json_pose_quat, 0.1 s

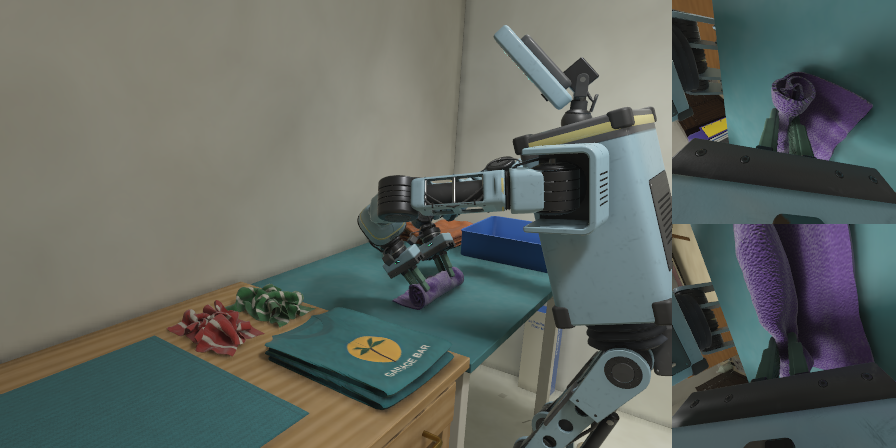R 414 -62 845, -60 20 -78, 79 0 -61, 12. L 413 102 847, -60 -20 -77, 79 1 -61, 14. Base. Camera -267 1374 1381, 60 -76 -24, -78 -62 2
{"right": {"position": [0.414, -0.062, 0.845], "rotation": [0.293, -0.690, -0.642, 0.162], "gripper": 0.012}, "left": {"position": [0.413, 0.102, 0.847], "rotation": [0.161, -0.640, -0.691, 0.295], "gripper": 0.014}, "base": [0.000, 0.000, 0.000]}

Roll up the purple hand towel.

{"right": {"position": [0.424, -0.062, 0.843], "rotation": [0.341, -0.676, -0.617, 0.216], "gripper": 0.007}, "left": {"position": [0.422, 0.102, 0.845], "rotation": [0.211, -0.617, -0.678, 0.339], "gripper": 0.007}}
